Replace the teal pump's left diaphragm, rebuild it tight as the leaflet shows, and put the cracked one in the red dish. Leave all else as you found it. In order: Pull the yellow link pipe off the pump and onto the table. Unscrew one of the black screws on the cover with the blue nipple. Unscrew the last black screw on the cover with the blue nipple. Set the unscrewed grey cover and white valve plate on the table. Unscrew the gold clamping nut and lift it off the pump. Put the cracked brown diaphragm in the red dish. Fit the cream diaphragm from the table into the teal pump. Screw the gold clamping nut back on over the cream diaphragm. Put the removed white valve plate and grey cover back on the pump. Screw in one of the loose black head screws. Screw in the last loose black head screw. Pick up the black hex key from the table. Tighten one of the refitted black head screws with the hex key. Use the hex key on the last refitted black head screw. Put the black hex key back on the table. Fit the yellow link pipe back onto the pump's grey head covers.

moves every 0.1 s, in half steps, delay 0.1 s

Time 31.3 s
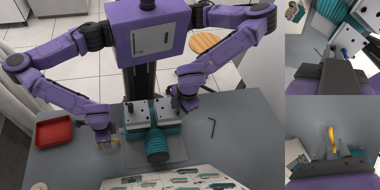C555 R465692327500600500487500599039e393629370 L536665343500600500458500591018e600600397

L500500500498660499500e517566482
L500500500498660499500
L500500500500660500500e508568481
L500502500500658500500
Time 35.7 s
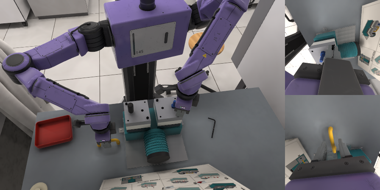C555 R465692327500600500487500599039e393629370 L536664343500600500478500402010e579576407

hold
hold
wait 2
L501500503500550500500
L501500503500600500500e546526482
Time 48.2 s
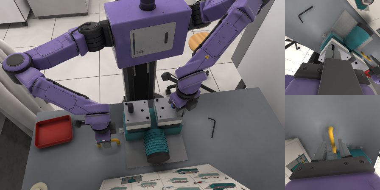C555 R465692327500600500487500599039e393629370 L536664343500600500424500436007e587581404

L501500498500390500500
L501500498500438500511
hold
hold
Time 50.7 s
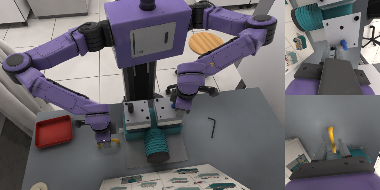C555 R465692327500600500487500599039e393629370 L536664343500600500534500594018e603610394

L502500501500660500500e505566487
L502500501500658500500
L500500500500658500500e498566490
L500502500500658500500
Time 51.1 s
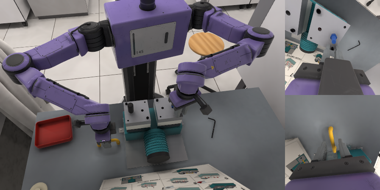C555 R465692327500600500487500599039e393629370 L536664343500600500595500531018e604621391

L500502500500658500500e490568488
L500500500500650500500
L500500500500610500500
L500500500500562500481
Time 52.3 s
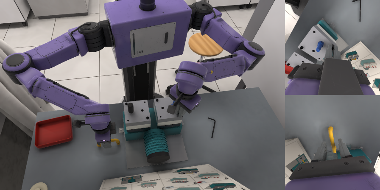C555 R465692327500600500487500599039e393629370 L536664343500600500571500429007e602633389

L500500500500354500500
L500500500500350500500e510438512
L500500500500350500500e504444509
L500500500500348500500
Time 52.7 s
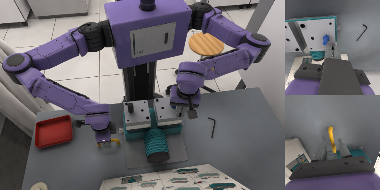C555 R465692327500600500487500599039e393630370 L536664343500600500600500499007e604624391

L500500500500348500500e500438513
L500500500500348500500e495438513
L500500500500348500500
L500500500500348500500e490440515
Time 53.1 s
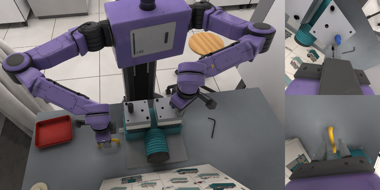C555 R465692327500600500487500599039e393629370 L536664343500600500566500575007e604614393

L500500500500350500500
L500500500502350501500e485444515
L500500500502350501500
L500500500500348500500e477444517
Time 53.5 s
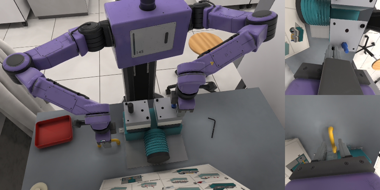C555 R465692327500600500487500599039e393629370 L536664343500600500488500599007e602604395

L500500500500348500500
L500500500500348500500e469444520
L500500500500348500500
L500500500500348500500e462444520
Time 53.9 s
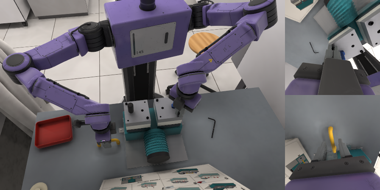C555 R465692327500600500487500599039e393630370 L536664343500600500417500556007e598595399

L500500500500348500500
L500498500500350500500e454446523
L500498500500350500500
L500498500500348500500e446450525
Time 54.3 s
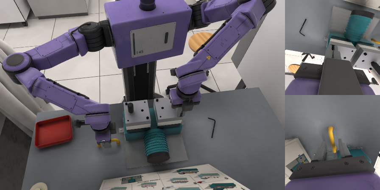C555 R465692327500600500487500599039e393629370 L536664343500600500404500474007e591585402

L500496500500348500500
L500496500500348500500e437456528
L500496500500356500500
L500496500500396500500
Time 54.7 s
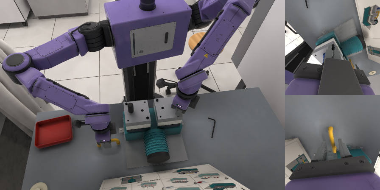C555 R465692327500600500487500599039e393629370 L536664343500600500457500410007e582577407

L501496498498442499500
hold
hold
hold
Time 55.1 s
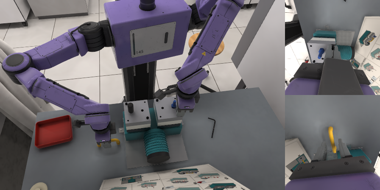C555 R465692327500600500487500599039e393629370 L536663343500600500501500400007e575574409

hold
L500502500
L500504500500500500511
hold
L500502500500500500500
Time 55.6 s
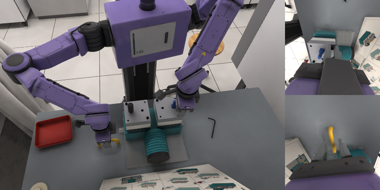C555 R465692327500600500487500599039e393629370 L536663343500600500501500400018e575574409

hold
hold
L500488500
L500474500500502500500
L499456502500510500500e514494512
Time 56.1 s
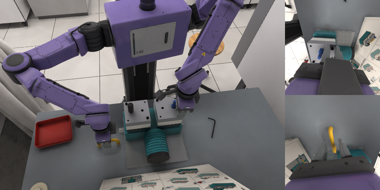C555 R465692327500600500487500599039e393629370 L536663343500600500501500400018e575574409

L498444504500526500500
L492450507500558500500
L488462510500590500500
L484478514502618501500e547524484
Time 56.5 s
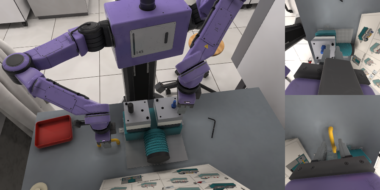C555 R465692327500600500487500599039e393629370 L536656344500600500488500401018e578573411

L481486515500634500500e552532475
L481490515500640500500e552538471
L481490515500642500500e546540473
L481490515500642500500e540544472
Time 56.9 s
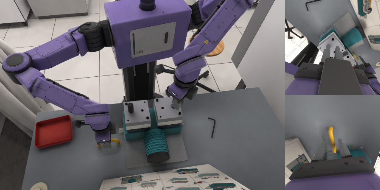C555 R465692327500600500487500599039e393629370 L533653346500600500427500432018e585577408

L480492516500644500500e537546470
L480492516500644500500e532548470
L480492516500644500500e528548469
L480494516500644500500e521550468
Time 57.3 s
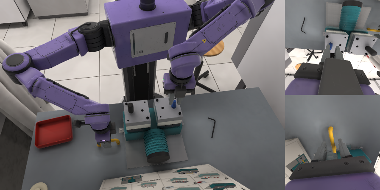C555 R465692327500600500487500599039e393629370 L529651349500600500400500506018e592584404

L480496516500644500500e520552467
L480498516500644500500e515554467
L478500516500644500500e511556467
L478504516500642500500e506560467
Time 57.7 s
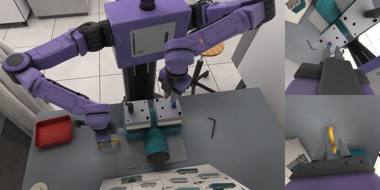C555 R465692327500600500487500599039e393629370 L526650351500600500436500577018e595592399

L480506516500642500500e504560468
L481510515500642500500e502566467
L481512515500644500500e499568468
L484516514500644500500e496574469
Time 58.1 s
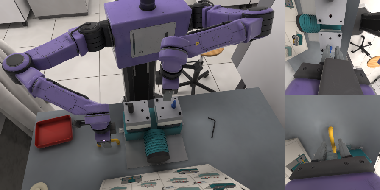C555 R465692327500600500487500599039e393629370 L523651354500600500511500599018e596602393

L484518512500644500500e493574471
L485520510500644500500e489576474
L485520510500644500500e485576476
L486520513500644500500e486582479
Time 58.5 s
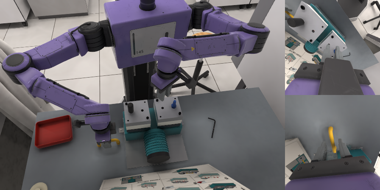C555 R465692327500600500487500599039e393629370 L520654356500600500580500560018e596614388

L487520511500642500500e483582482
L485520510499642502500e481578485
L485522510499642502500e482558488
L485524510500634500500e488536493
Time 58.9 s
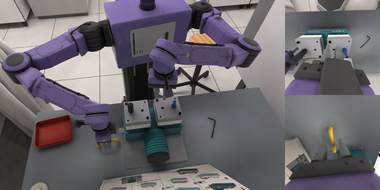C555 R465692327500600500487500599039e393629370 L518657358500600500599500483018e593627385

L488526510500620500500e490520497
L492530507500586500500e498522499
Re501500498 L495532504500554500500e502526501
L499530502e497530501
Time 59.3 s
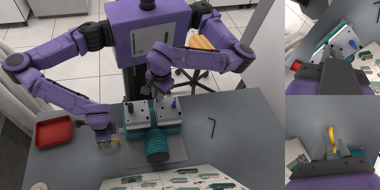C555 R465692327500600500487500599039e393629370 L516661359500600500565500424018e591632384

L499520502500510500500e497522501
Le502510501
L499504502500500500481
hold
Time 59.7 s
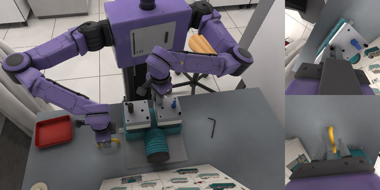C555 R465692327500600500487500599039e393629370 L515665359500600500556500417018e591636385

L501498498500500500500
hold
L500500500
hold
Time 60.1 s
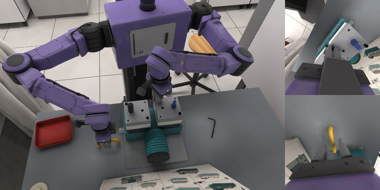C555 R465692327500600500487500599039e393630370 L515665359500600500556500417007e591636384

hold
L500500500500450500500
L500500500500400500500e514460503
L500500500500360500500
L500500500500346500500e516432508
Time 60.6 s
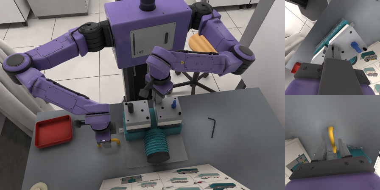C555 R465692327500600500487500599039e393630370 L515665359500600500572500431007e592633385

L500500500500342500500
L500500500501342498500e507422513
L500500500501342498500e506426514
L500500500501342498500
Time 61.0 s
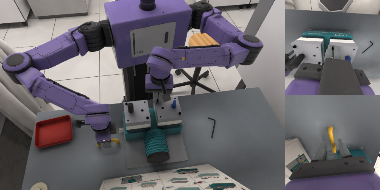C555 R465692327500600500487500599039e393629370 L515665359499600500599501511007e594622386

L500500500500340500500e497426519
L500500500500340500500
L500500500500340500500e490430522
L500500500501342498500
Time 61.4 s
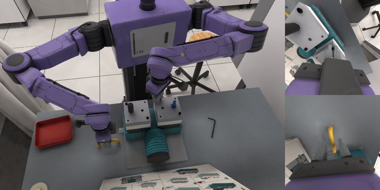C555 R465692327500600500487500599039e393629370 L515665359500600500553500585007e594609389

L500500500501342498500e480428525
L500500500500342500500
L500500500500340500500e471428532
L500500500500340500500
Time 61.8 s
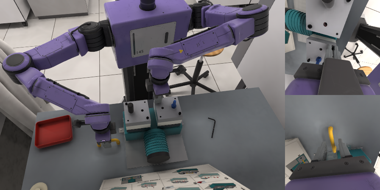C555 R465692327500600500487500599039e393629370 L515665359500600500467500595007e591597393

L500500500500340500500e462432537
L500500500500342500500
L500500500500342500500e453438541
L500500500500342500500
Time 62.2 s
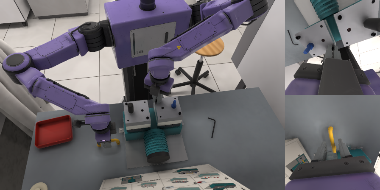C555 R465692327500600500487500599039e393629370 L515665359500600500406500533007e585586399

L500500500500342500500e442444544
L500500500500340500500
L500500500500340500500e433452548
L500500500500350500500
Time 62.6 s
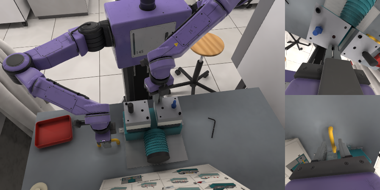C555 R465692327500600500487500599039e393629370 L515665359500600500415500447007e576576407

L500500500500392500500
L500500500500440500511
hold
hold
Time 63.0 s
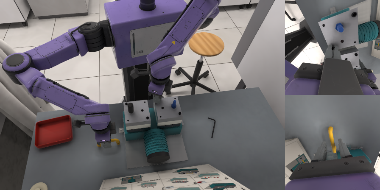C555 R465692327500600500487500599039e393629370 L515665359500600500467500406009e567571413

hold
hold
hold
L502500501500550500500e526512482
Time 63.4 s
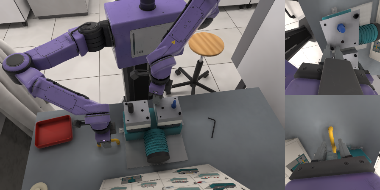C555 R465692327500600500487500599039e393629370 L515665359500600500470500405018e566570413

L502500501500600500500e550526466
L502500501500640500500
L501500498500652500500e568548450
L501500498498656499500
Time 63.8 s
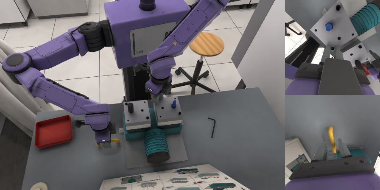C555 R465692327500600500487500599039e393629370 L515665359500600500426500433018e572573409

L498500499500658500500e562560452
L500500500500658500500
L500500500500658500500e551568455
L501500498500658500500
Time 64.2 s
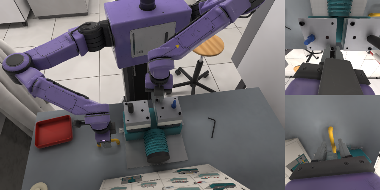C555 R465692327500600500487500599039e393629370 L515665359500600500401500516018e582582402

L500500500500658500500e541574461
L500500500500658500500
L500500500500658500500e531576467
L500500500500660500500
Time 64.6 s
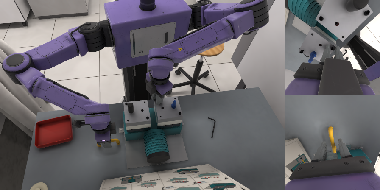C555 R465692327500600500487500599039e393630370 L515665359500600500450500587018e589594395

L500500500500660500500e522576471
L500500500500660500500
L500502500500658500500e513578475
L500502500500658500500
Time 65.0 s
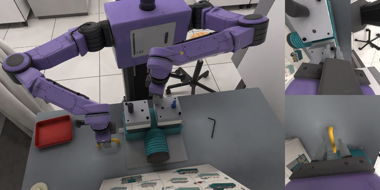C555 R465692327500600500487500599039e393629370 L515665359500600500537500593018e593606390

L500502500500658500500e506578480
L500500500499658502500
L500500500499658502500e497578485
L500500500500658500500
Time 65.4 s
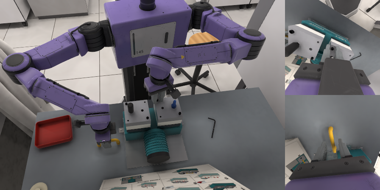C555 R465692327500600500487500599039e393629370 L515665359500600500596500529018e594618387

L500500500498660499500e486576488
L500500500500660500500
L500500500500650500500e485576494
L500500500500608500500
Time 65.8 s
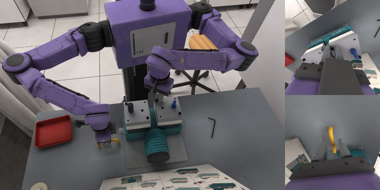C555 R465692327500600500487500599039e393630370 L515665359500600500582500443018e593630385

L500502500500560500481
hold
hold
hold
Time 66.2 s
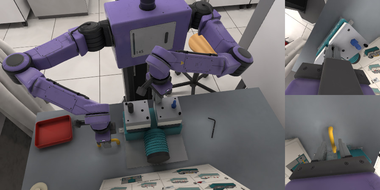C555 R465692327500600500487500599039e393629370 L515665359500600500556500417007e591636384

L500500500500500500500
hold
hold
L502500501500450500500
L502500501500400500500e514456503
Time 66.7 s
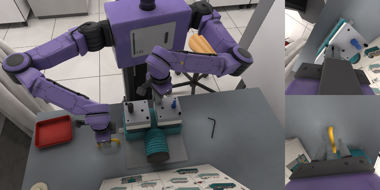C555 R465692327500600500487500599039e393629370 L515665359500600500556500417007e591636384

L502500501500360500500
L502500501500346500500e516428508
L502500501500342500500
L502500501501340498500e507422513
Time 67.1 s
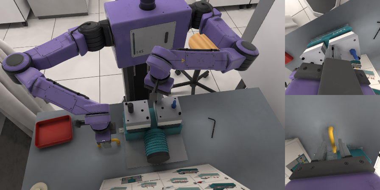C555 R465692327500600500487500599039e393629370 L515665359500600500594500466007e593628385

L502500501501338498500
L500500500501338498500e500424516
L500500500500340500500
L500500500500340500500e494428520
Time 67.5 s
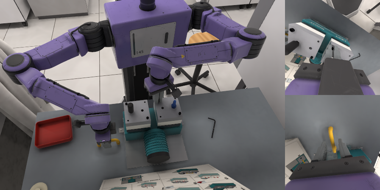C555 R465692327500600500487500599039e393629370 L515665359500600500585500553007e594615388

L500500500500340500500
L500500500500340500500e484428526
L500500500500342500500
L500500500500342500500e478430529
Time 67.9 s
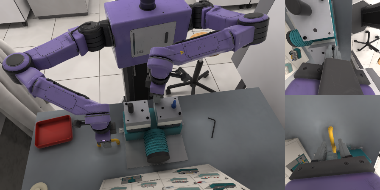C555 R465692327500600500487500599039e393629370 L515665359500600500511500599007e593603391

L500500500500342500500
L500500500500340500500e469432533
L500500500500340500500
L500502500500340500500e457434538
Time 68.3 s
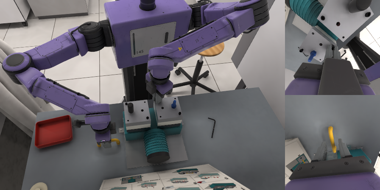C555 R465692327500600500487500599039e393629370 L515665359500600500429500571007e588591396

L500502500500342500500
L500500500500342500500e448440542
L500500500500342500500
L500500500500340500500e439448547
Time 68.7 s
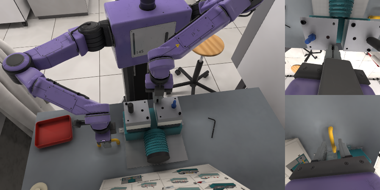C555 R465692327500600500487500599039e393629370 L515665359500600500401500489007e581580403

L500500500500342500500
L500500500500350500500
L500500500500392500500
L500500500498438499511
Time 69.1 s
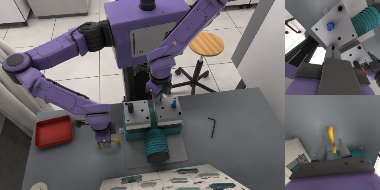C555 R465692327500600500487500599039e393629370 L515664359500600500446500416007e570572411

hold
hold
L503500499
Le507504495
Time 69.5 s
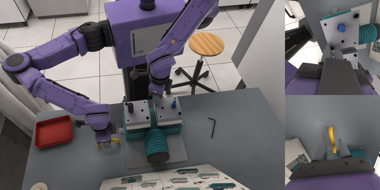C555 R465692327500600500487500599039e393629370 L515665359500600500471500404018e566570414

hold
L500500500
hold
hold
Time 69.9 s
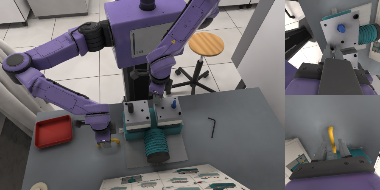C555 R465692327500600500487500599039e393629370 L516665359500600500471500404018e567570413

L499500502500550500500
L499500502502600501500
L500500500500640500500e565540455
L501500498500654500500
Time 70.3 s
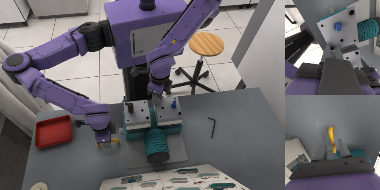C555 R465692327500600500487500599039e393629370 L515665359500600500451500413018e569572411

L501500498500658500500e568556450
L500500500500658500500
L500500500500658500500e557564453
L500500500500658500500
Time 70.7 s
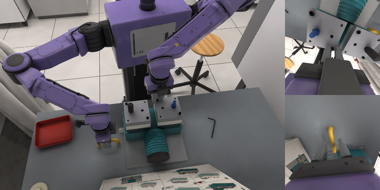C555 R465692327500600500487500599039e393630370 L515665359500600500402500482018e580580404

L500500500500658500500e546570457
L503500499500658500500
L500500500500658500500e536574463
L500500500500658500500
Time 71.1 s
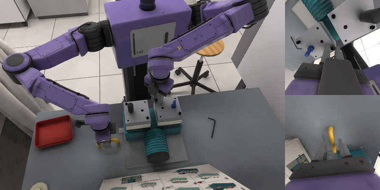C555 R465692327500600500487500599039e393629370 L515664359500600500425500566018e588591397

L500502500498658499500e524576468
L501500498498658499500
L500502500500660500500e517578473
L500500500500660500500
